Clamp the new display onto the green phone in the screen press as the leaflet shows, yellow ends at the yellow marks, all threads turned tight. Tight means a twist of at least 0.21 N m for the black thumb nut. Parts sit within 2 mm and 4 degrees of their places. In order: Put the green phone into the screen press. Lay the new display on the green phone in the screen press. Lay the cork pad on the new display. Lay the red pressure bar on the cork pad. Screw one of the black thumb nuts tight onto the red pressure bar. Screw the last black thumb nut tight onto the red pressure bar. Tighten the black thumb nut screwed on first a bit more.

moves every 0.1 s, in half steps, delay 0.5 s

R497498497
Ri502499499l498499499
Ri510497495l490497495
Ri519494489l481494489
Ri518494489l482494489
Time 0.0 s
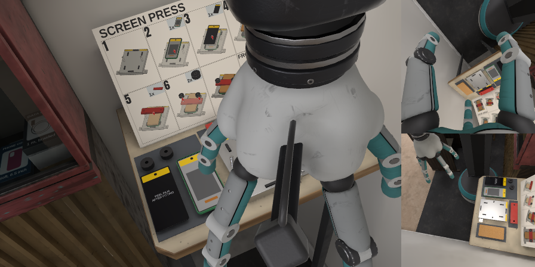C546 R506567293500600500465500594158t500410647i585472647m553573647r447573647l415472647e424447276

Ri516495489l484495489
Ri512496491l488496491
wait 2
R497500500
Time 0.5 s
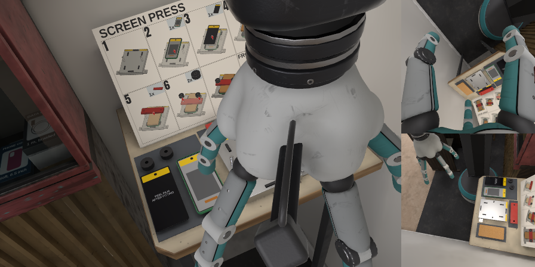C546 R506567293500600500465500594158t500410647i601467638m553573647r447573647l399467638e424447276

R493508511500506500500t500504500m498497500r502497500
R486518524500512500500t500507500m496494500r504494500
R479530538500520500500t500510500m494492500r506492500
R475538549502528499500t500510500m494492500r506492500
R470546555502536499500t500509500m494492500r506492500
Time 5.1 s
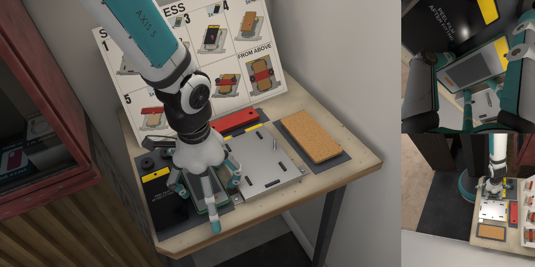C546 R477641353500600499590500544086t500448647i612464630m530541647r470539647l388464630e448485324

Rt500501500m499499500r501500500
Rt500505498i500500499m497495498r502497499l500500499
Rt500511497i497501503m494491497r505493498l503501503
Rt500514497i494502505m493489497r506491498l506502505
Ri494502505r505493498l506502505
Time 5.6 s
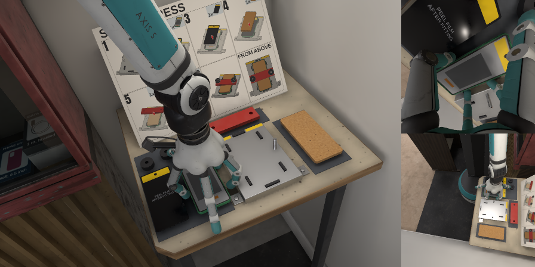C546 R477642352500600500590500544081t500450647i612464630m529540647r472538647l388464630e448485324

Rt500514497i494502505m493488498r505492498l506502505
Rt500513497i494502505m494488498l506502505
Rt500512497m495489498r504492498
R499494498t500511498m496490498r503493499
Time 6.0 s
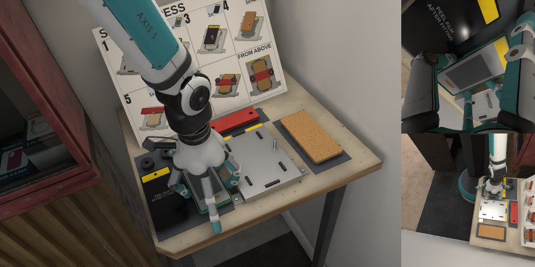C546 R477642352500600500590500545077t500452646i609465633m527539646r474535646l391465633e448485324

R499480498t500510498r503494499
R502462499m497491498r502494499
R510440502t500510498
R523430507t500509498
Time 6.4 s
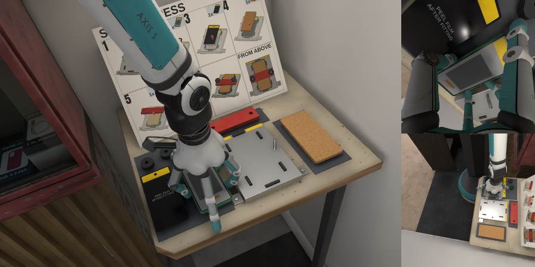C546 R477642352500600500590500545075t500453646i601467639m527538647r475535646l399467639e448485324

R547442516500502500500
R567462525m498492498r501495499
R576480531500502500500
R578492532m498491498
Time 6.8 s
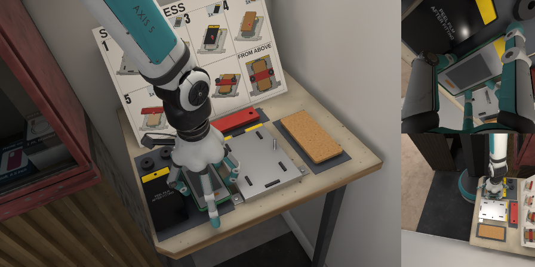C546 R478636353500600500590500545076t500452646i600468640m527538647r475535646l400468640e446480321

R575500529502502499500
R567504525502502499500
R548510518
R530514512
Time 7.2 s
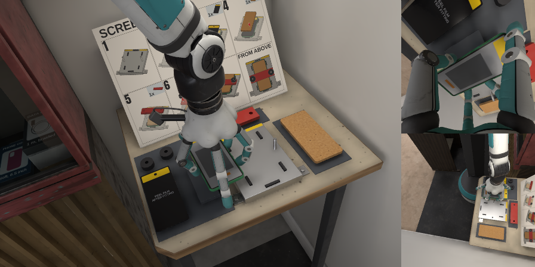C546 R489626357500600500590500544076t500452646i600468640m527538647r475535646l400468640e447479319

R514510504
hold
Rt500510498r501494498
hold
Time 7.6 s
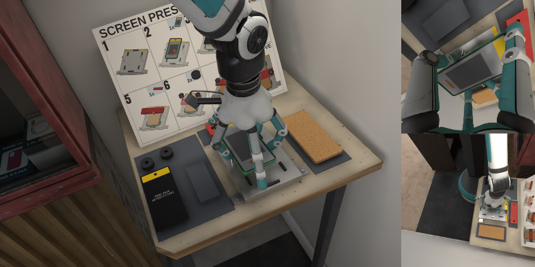C546 R505627364500600500591500542076t500452646i600468640m528538647r475535646l400468640e453488320

R497498497500502500500
R495500497500504500500t500511498m497490498
R492502496500504500500r501493499
R495512497
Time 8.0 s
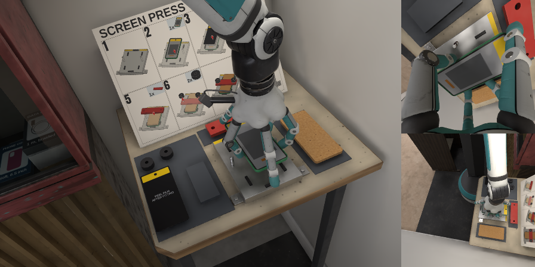C546 R507629365500600500591500543076t500452646i600468640m528538647r475535646l400468640e454490321

R497524497
R500530497
R500528497
R499524498
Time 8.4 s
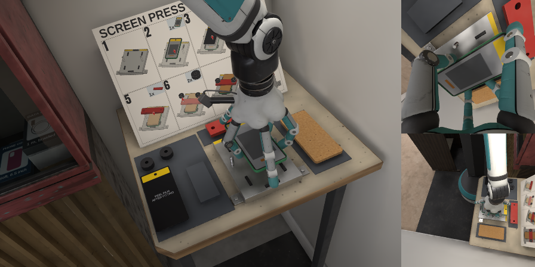C546 R506630365500600500591500541076t500452647i600468640m528538647r475535645l400468640e454490321

R499518498
R497508497
Rt500510498m498491498r501494499
hold
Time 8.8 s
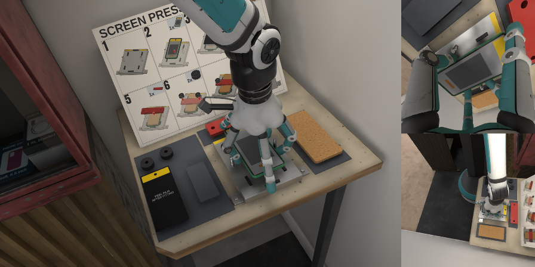C546 R506635365500600499591500540076t500452647i600468640m528538647r475534646l400468640e456495322

hold
Rt500505499m499496499r500497499
Rt500501500m500499500r500499500
Rt500499500m500501500r500501500
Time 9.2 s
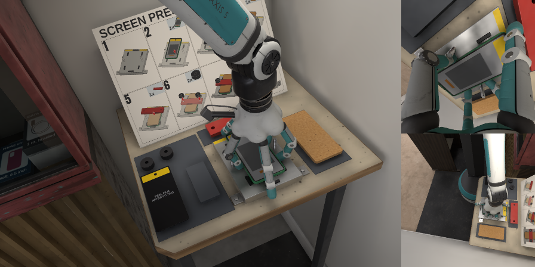C546 R506638365500600500591500540076t500451647i600468640m528537646r475534646l400468640e456497323

Rm501501500r499501500
R499500498t500499500r499501500
Rm501501500r499501500
Rt500498500m502502500r499501500
Rr499501500
Rm503502500
hold
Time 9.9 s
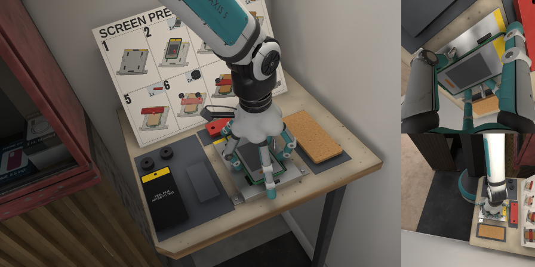C546 R506638365500600500591500540079t500449647i600468640m528539646r474536646l400468640e456497323

hold
Rt500504500i513496489m498498501r500500501l487496489
Rt500505500m497497501
Rt500505500
Rt500503499m498498499r501498499
Rt500508498i497501502m496494498r504494498l503501502
Rt500513497i494502505m493491498r507491498l506502505
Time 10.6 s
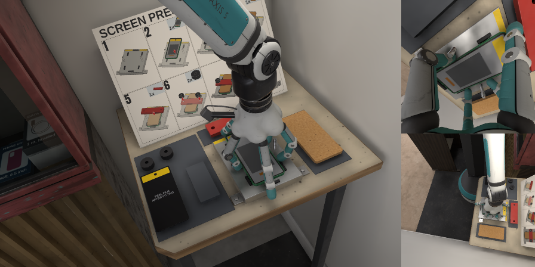C546 R506638365500600500591500540082t500448647i600468640m530540646r473537646l400468640e456497323

R500498497t500514497i494502505m494491498r506491498l506502505
R501494494t500515497i494502505m494490498r506491498l506502505
R502494493t500514497i494502505m496491499r504491498l506502505
R502494490t500512497i494502504m498492499r502492498l506502504
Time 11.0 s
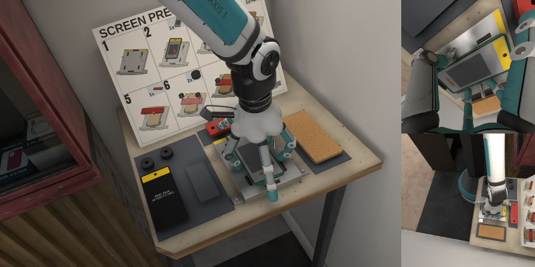C546 R506638365500600500591500541079t500451647i612464630m529540646r474536646l388464630e456497323

Rt500511498i494502504m500493499r500493499l506502504
Rt500509498i493502504m502494499r498495499l507502504
R502500496t500507499i493502504m503496500r497497500l507502504
Rt500506499i493502504m503497500r496497500l507502504
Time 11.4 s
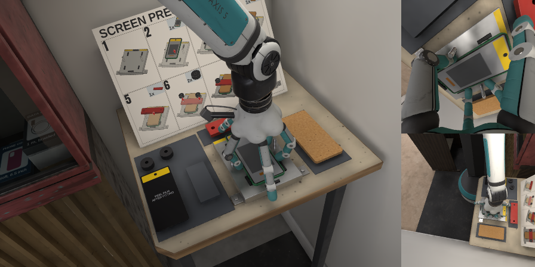C546 R506638364500600500592500540073t500452647i604466636m525537646r478534646l396467637e456496323

Rm503497500
Rt500506499m502499500r499498500l502500501
R501500494500502500500t500506499i499500501m497498500r503499500l499500499
R499500493t500502500i502499499m497500500r501502500l497499498
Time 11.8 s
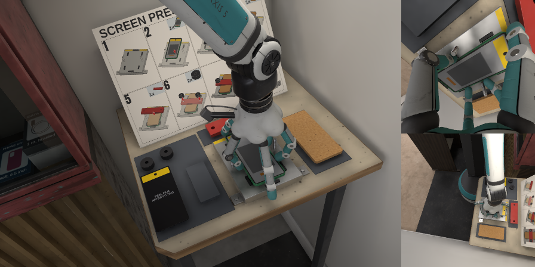C546 R506638364500600500592500540072t500452646i599468640m525536646r477533645l403469641e456496322

Ri505498497r502500500l494498497
Ri507498496r499502501l492498496
Rt500499501i508498495m500500501r498503501l492497495
Rt500498501i508498495l493498495
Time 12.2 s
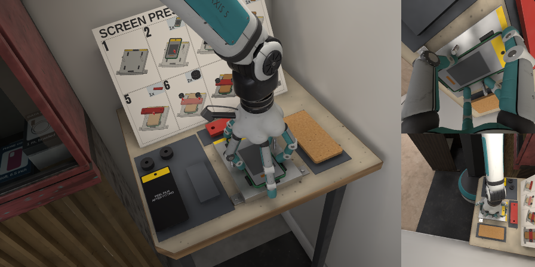C546 R507637363500600500592500540069t500457646i593470643m527534646r475531646l408470644e457496322

R499502496i506498496m501501500l495498496
R499502496t500497501i506498495m501502500r498503500l494498495
Rt500495501i507498494m502503500r498503500l492497494
Ri507498494r498503500l493498494
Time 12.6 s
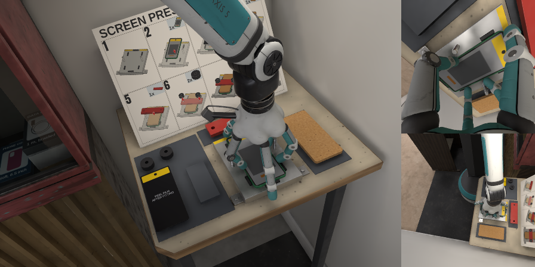C546 R507637363500600500592500540067t500458645i599468640m525535646r476533646l401468640e457495322

Rt500494501i505498495l495498496
Rt500494501m501501500
Rt500494501
Ri504499496
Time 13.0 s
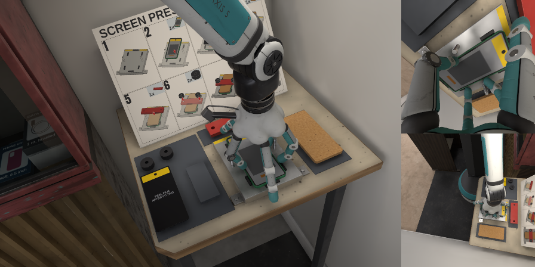C546 R507637363500600500592500540071t500458646i606466635m526536646r474535646l394465634e457495322

Rt500498500i504499496
Rt500499500
Rt500501500i504499496
R499486498t500503500i502499498m499498500r501498500
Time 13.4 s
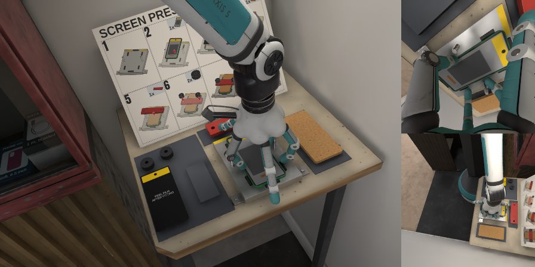C546 R507637363500600500592500540077t500453646i610464632m527538647r473537646l387463629e457496322

R499466498t500507499i499500500m497495499r503495499l503501503
R489448493t500502500i504499496m501500500r500501500l500501500
R470438486i504499496m501502500r499502500l499500499
R443444477500502500500t500497500i502499498m502503500r498504500
